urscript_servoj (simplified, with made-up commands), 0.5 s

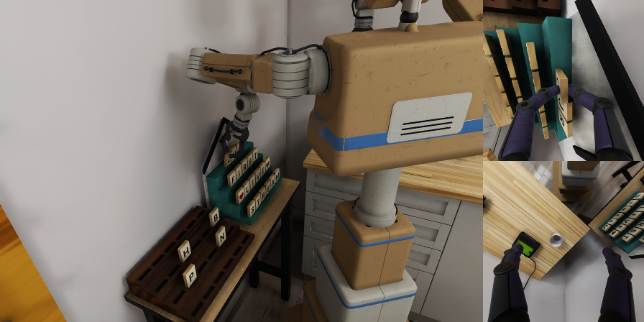R joints 127 3 -107 79 -84 39 73, 397 -102 1304, 0 0 -100, 0 100 0, 126, tips 0 -74 146, 0 74 147. L joints 90 45 -119 108 -73 -30 26, 387 406 1032, 24 32 -92, 56 73 40, 7, tips 0 12 146, 0 -12 146. Torso joints 712. Base. Camera -705 515 1646, 85 -12 -51, -18 -98 -6
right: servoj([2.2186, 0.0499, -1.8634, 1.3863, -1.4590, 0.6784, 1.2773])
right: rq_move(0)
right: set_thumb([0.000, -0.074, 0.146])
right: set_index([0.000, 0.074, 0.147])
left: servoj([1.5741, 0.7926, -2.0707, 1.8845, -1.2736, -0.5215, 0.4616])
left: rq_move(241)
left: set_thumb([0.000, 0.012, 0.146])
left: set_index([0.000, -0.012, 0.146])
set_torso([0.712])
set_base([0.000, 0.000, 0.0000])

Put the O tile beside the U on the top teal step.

right: servoj([2.2184, 0.0470, -1.8649, 1.3825, -1.4591, 0.6798, 1.2758])
left: servoj([1.5441, 0.7539, -2.0964, 1.8785, -1.2905, -0.6145, 0.5235])
left: rq_move(255)
left: set_thumb([0.000, 0.002, 0.142])
left: set_index([0.000, 0.002, 0.140])
set_base([0.000, 0.000, 0.0001])
